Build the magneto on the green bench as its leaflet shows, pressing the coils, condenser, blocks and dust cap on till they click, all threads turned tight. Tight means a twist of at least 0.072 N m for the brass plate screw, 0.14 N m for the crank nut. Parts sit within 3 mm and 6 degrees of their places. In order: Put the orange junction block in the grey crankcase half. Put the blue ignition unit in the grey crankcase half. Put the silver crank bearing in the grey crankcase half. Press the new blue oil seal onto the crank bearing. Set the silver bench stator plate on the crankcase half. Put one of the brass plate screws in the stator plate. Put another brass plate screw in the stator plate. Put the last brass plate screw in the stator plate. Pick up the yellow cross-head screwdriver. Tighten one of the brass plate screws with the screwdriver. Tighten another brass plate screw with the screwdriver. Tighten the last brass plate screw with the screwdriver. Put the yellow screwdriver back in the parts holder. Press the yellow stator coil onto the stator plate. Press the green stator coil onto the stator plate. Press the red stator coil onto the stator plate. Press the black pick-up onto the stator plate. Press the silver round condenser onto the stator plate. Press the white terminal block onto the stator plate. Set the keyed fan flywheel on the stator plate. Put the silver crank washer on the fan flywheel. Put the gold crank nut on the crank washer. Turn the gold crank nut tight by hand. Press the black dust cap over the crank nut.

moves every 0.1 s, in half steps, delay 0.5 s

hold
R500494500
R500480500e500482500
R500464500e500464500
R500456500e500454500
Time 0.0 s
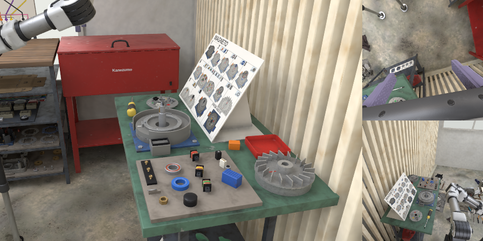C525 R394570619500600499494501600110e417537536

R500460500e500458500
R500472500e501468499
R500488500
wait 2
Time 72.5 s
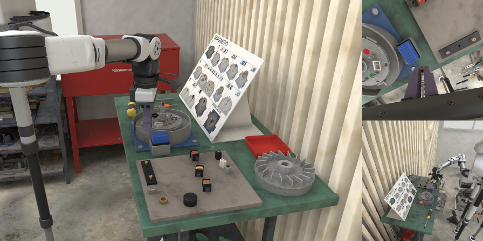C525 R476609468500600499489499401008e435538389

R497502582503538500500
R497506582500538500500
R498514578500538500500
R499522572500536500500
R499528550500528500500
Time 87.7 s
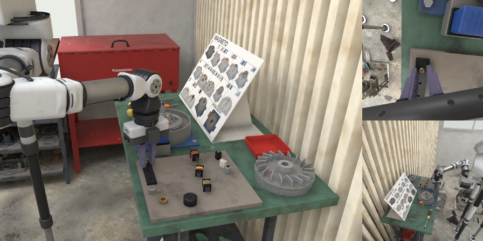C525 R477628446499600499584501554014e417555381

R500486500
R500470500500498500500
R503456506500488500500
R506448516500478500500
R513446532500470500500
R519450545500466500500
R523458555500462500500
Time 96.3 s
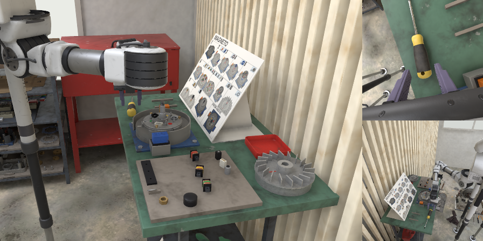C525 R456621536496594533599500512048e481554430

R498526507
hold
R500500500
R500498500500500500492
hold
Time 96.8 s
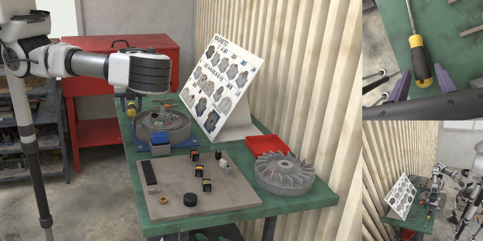C525 R455630539496594533599500511048e483560434

R500500500
R500500500500500500492
hold
R500500500500500500492
hold
hold
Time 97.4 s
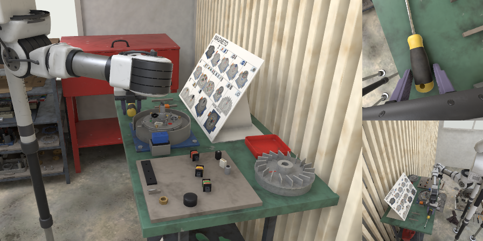C525 R455631539496594533599500511040e483560434

hold
R500500500500500500492
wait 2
R500490500
R499478499
R493458490489504500500
R488442481477510499500
R482436478470512497500
R480438475466514499500
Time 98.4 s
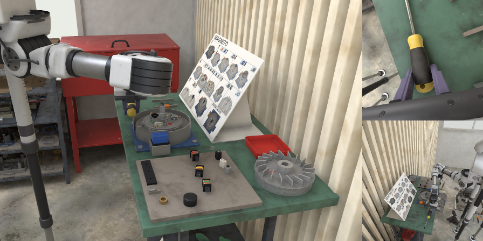C525 R455631539496594533599500511032e483560434

R480442475463516501500
R481444479463516501500
R482448484463516501500
R485452487463516504500
R486456491464516506500
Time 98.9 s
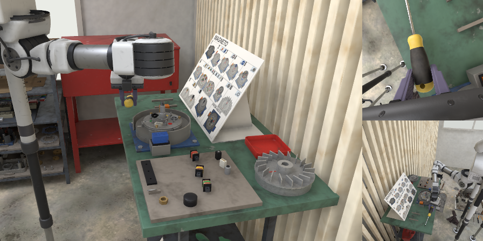C525 R453619535499598517600500504032e485545443

R488458492464516506500
R490460495464516506500
R493462498463516507500
R496466504464514508500
R497470506464514508500
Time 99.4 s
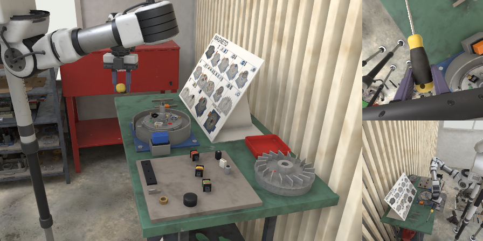C525 R448605530498599484599500489032e485531459

R501474507466516510500
R504476507464516511500
R508480509466516513500
R511484512466516513500
R514490512467516514500
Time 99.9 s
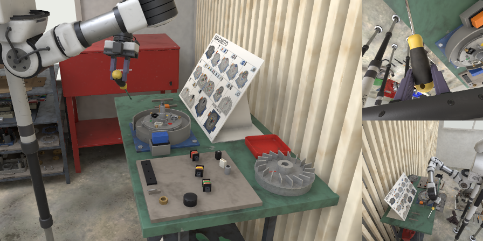C525 R446595530488588454597500476032e484526475

R517494512467514514500e491506546
R519498512467514517500e472470558
R522502512468514516500e453442576
R521506511474512513500e446442580
R518512511481510509500e447458576
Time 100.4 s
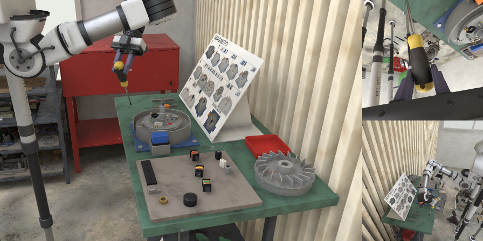C525 R448589532471567432592500461032e483530487

R511520506488506505500e473488547
R504524502497502500500e499510514
R503528497512500492500e513510482
R503530497522500485500e517500460
R503532500532500479500e521494443
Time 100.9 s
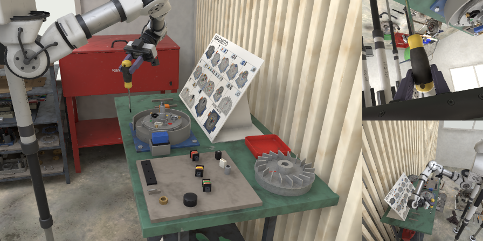C525 R453589536454542421587500450032e473519505

R504532502538502476500e523492430
R506532503541502476500e524498423
R504532502541502476500e527506420
R504530502541502476500e526512419
R504530504541502476500e526518419
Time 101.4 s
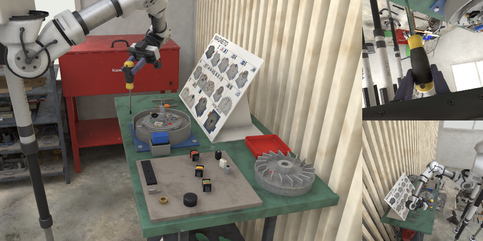C525 R454590536455546423586500449033e474519502

R506528503541502476500e526528419
R507528502539502475500e524534420
R508528503541504473500e521540423
R510526505541502473500e519542426
R510526505541502473500e514540430
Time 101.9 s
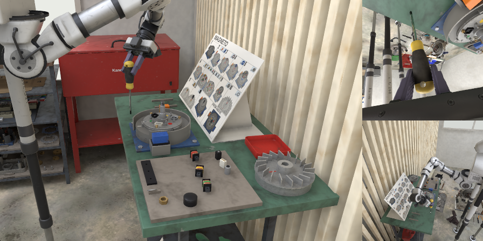C525 R454592537466574442586500450032e479519485

R507524505539502475500e511542433
R507524505538502473500e505530435
R508522506538502473500
R510522505535500476500
R508520503529500481500
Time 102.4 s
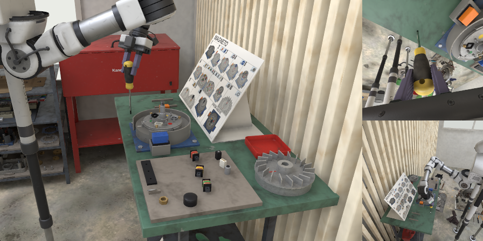C525 R454593538480593468586501449032e484528467

R508508503520500487500
R507496505
R506494503
hold
hold
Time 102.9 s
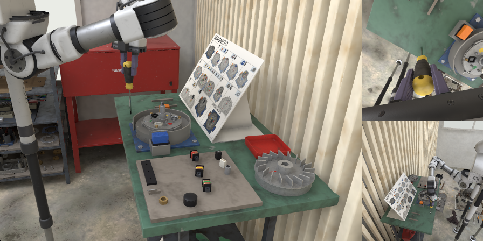C525 R455593538497600496586500449032e484531454

hold
R501484501
R500470500
R500476500
hold
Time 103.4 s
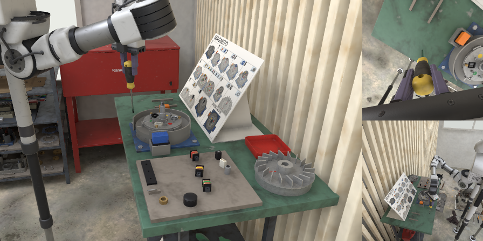C525 R456593539501600502586500449031e483530451

hold
hold
R500488500
R499476499500496500500
R506468492499472499500
